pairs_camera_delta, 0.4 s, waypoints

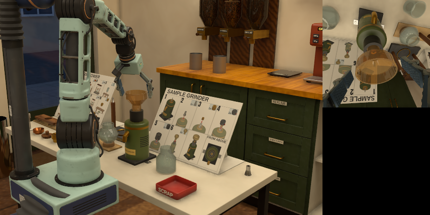R -104 -58 1632, 14 74 66, -95 -8 29, 114. Base. Camera 656, 0 -97 -26

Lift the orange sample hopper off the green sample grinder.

position x=+0 y=+0 z=+0 grip=-40 | base forward=+0 left=+0 turn_left=+0.0
